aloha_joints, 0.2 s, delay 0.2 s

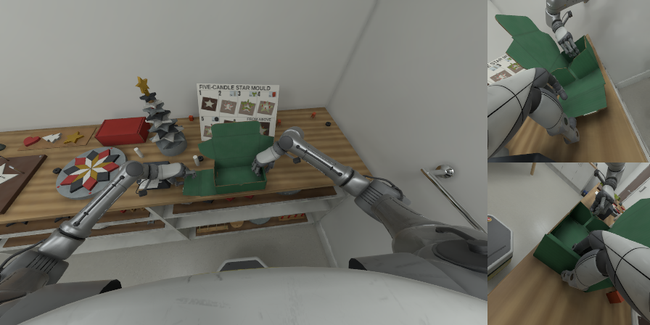R joints 30 36 -39 101 75 -75 -50, 549 -130 28, 0 0 -100, -11 99 0, 3, tips 18 46 132, 25 66 134, 7 65 134, -10 65 130. L joints 11 45 -23 105 88 -55 -54, 533 228 21, 10 -31 -95, -29 90 -32, 24, tips 15 -24 121, 16 -83 124, 6 -47 80, -11 -44 72. Torso joints 842. Base. Head -4 53. Camera 128 -4 692, 59 -5 -80, -8 -100 0
[0.192, 0.787, -0.405, 1.830, 1.536, -0.956, -0.950, 0.23, 0.015, -0.024, 0.121, 0.016, -0.083, 0.124, 0.006, -0.047, 0.080, -0.011, -0.044, 0.072, 0.532, 0.629, -0.685, 1.764, 1.316, -1.303, -0.876, 0.03, 0.018, 0.046, 0.132, 0.025, 0.066, 0.134, 0.007, 0.065, 0.134, -0.010, 0.065, 0.130, 0.842, 0.000, 0.000, 0.000, -0.076, 0.932]

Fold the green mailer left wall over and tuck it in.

[0.199, 0.755, -0.425, 1.840, 1.505, -0.936, -0.926, 0.30, 0.014, -0.017, 0.122, 0.017, -0.082, 0.123, 0.006, -0.046, 0.080, -0.011, -0.043, 0.071, 0.531, 0.628, -0.685, 1.763, 1.315, -1.302, -0.877, 0.00, 0.011, 0.074, 0.118, 0.023, 0.051, 0.128, 0.006, 0.056, 0.129, -0.010, 0.060, 0.129, 0.842, 0.000, 0.000, 0.000, -0.074, 0.931]
